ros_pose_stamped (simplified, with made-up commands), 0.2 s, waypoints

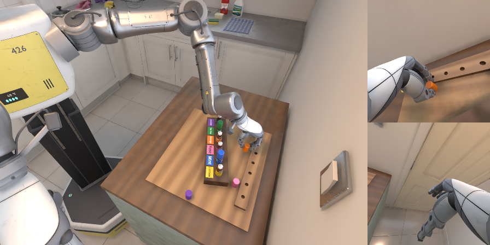R 661 -26 326, 0 0 -100, 100 0 0, 104, tips 9 -10 133, 25 112 135, 7 113 135, -11 113 131. L 653 571 57, 0 0 -100, -73 -69 0, 16, tips 16 -33 134, 25 -66 136, 7 -65 136, -11 -44 67. Base. Camera 843 67 699, -52 44 -73, 64 77 0
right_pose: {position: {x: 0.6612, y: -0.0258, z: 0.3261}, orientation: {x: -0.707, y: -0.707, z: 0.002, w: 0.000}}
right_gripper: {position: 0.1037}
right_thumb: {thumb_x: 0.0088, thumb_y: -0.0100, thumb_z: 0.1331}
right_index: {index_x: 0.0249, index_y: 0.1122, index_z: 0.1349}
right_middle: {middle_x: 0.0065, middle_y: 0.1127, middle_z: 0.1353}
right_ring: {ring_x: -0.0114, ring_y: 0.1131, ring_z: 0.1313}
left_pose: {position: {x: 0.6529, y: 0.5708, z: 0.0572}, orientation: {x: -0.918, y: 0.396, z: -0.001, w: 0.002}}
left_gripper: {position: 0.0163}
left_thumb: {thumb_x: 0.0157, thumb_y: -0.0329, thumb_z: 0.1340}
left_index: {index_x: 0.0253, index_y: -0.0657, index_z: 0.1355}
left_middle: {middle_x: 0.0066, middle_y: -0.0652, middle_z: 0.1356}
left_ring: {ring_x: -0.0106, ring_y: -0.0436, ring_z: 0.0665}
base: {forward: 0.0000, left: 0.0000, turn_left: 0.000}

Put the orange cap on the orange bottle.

right_pose: {position: {x: 0.6607, y: -0.0263, z: 0.3265}, orientation: {x: -0.707, y: -0.707, z: 0.002, w: 0.000}}
left_pose: {position: {x: 0.6250, y: 0.5544, z: 0.0908}, orientation: {x: -0.918, y: 0.396, z: 0.000, w: 0.001}}
left_gripper: {position: 0.0016}
left_thumb: {thumb_x: 0.0162, thumb_y: -0.0449, thumb_z: 0.1309}
left_index: {index_x: 0.0244, index_y: -0.0605, index_z: 0.1339}
left_middle: {middle_x: 0.0065, middle_y: -0.0589, middle_z: 0.1332}
left_ring: {ring_x: -0.0106, ring_y: -0.0441, ring_z: 0.0636}
base: {forward: -0.0001, left: -0.0001, turn_left: 0.000}
